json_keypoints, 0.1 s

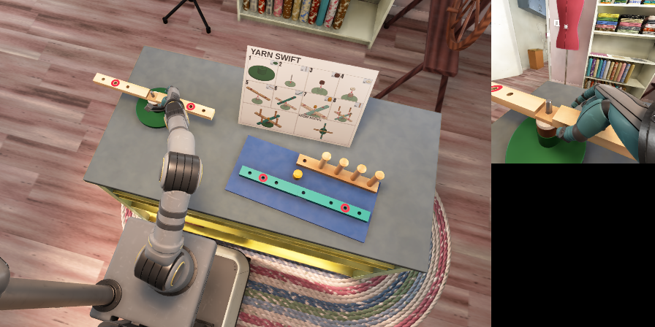R 596 227 101, 11 64 -76, 99 -8 7, 29, tips 12 12 105, 12 70 105, 5 37 55. Base. Camera 44 -230 1184, 34 10 -94, 27 -96 0
{"arm": {"points": [582.8, 151.0, 192.5, 571.2, 229.2, 99.0, 619.9, 225.2, 102.4], "thumb": [12.4, 11.8, 104.6], "index": [11.7, 70.0, 105.5], "middle": [5.3, 36.7, 55.3]}, "base": [0.0, 0.0, 0.000]}

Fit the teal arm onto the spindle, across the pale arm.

{"arm": {"points": [582.0, 143.8, 217.6, 569.7, 221.3, 123.3, 620.0, 217.2, 127.0], "thumb": [12.4, 10.0, 104.5], "index": [12.7, 69.0, 105.5], "middle": [5.3, 36.6, 59.8]}, "base": [0.1, 0.2, 0.000]}
